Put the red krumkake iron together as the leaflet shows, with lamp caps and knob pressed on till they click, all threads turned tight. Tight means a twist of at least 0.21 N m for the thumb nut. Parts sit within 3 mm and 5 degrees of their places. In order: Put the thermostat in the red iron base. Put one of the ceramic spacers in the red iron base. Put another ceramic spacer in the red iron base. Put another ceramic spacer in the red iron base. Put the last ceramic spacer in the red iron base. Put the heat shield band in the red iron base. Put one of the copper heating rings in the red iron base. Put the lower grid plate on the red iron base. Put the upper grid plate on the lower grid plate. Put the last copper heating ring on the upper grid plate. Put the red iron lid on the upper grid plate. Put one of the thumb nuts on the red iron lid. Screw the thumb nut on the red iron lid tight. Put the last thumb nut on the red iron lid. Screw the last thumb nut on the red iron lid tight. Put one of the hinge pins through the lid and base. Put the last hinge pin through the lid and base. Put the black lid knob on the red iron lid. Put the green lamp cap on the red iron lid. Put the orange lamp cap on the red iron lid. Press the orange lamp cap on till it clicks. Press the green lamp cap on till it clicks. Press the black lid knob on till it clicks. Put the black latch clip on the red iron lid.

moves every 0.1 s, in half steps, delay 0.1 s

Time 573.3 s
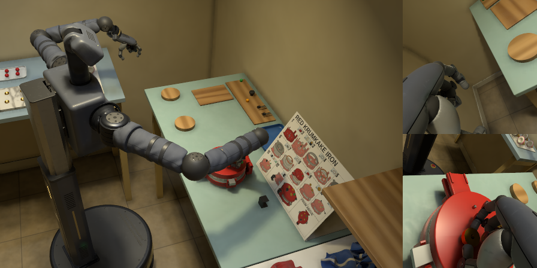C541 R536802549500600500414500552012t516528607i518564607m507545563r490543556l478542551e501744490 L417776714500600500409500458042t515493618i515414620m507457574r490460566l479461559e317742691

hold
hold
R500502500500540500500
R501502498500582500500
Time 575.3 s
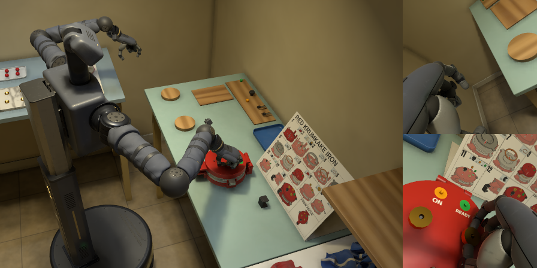C541 R536802548500600501600500495012t517528606i518565608m507545563r490543556l478542551e485743470 L417776714500600500409500458042t515493618i515414620m507457574r490460566l479461559e317743691

R501504498499602502500e565510581
R501502498499604502500
R501502498499604502500
R500504500499596502500t500504498i500494498
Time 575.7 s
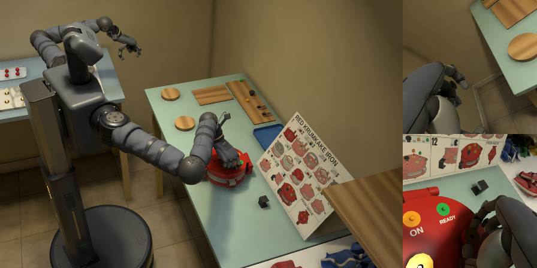C541 R536802548501600501563500422012t517528606i518565608m507545563r490543556l478542551e500746490 L416776714500600500409500458042t515493618i515414620m507457574r490460566l479461559e317743691

R500502500499560502500t500501499i500498499
R501502498499524504500t500499500i500501500
Rt500498500i500502500
Rt500496500i500503500
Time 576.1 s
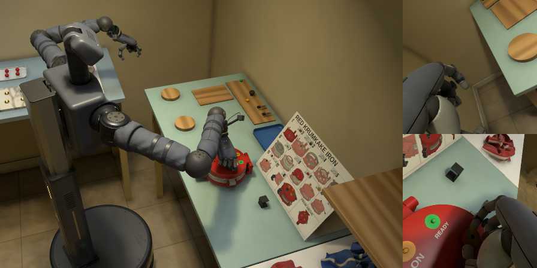C541 R536802548500600500539500408014t516527607i518566608m507545563r490543556l478542551e503747496 L417776714500600500409500458042t515493618i515414620m507457574r490460566l479461559e317743691

Ri500503500
Rt500497500
hold
R499500502500492500500t500501500i499501500m500499504r500498503l500498503
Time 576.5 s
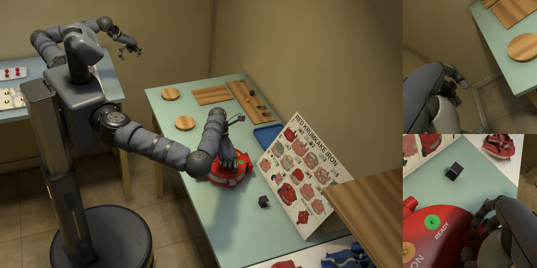C541 R536803548500600500539500408019t516523607i518569608m507545563r490543556l478542551e503747496 L417776714500600500409500458042t515493618i515414620m507457574r490460566l479461559e317743691

R500500500500456500500m500499506r500497504
R501500498500418500500r500499505l501498506e471480442
R501500496502398501500m500500506r500499503l500500504
R501498498502394501500m500500505l500500502
